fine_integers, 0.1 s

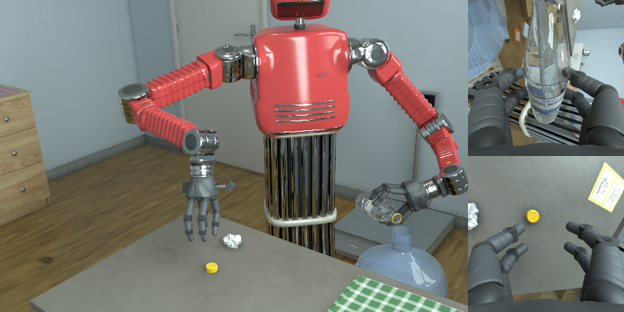R 567 -370 854, 34 -6 -94, 87 -37 34, 60, tips 18 -38 147, 18 38 147, -18 38 147, -18 -38 147. L 380 168 771, -11 -92 -38, -12 -37 92, 46, tips 18 31 145, 18 -31 146, -18 -32 146, -18 33 146. Camera 1725 -357 1521, -93 6 -37, 9 99 -6
56701,-37048,85403,23838,16006,3689,5965,1814,-3784,14675,1842,3781,14677,-1842,3756,14679,-1842,-3785,14658,38027,16766,77115,19556,-1955,-309,4607,1846,3106,14519,1842,-3101,14571,-1842,-3200,14570,-1842,3291,14558

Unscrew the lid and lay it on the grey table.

56687,-37055,85406,23839,16005,3692,5968,1816,-3815,14717,1842,3841,14679,-1842,3790,14682,-1842,-3835,14661,37991,16720,77287,19547,-1840,-475,3142,1845,-99,13320,1842,1519,12370,-1842,1416,12464,-1842,-1232,12557
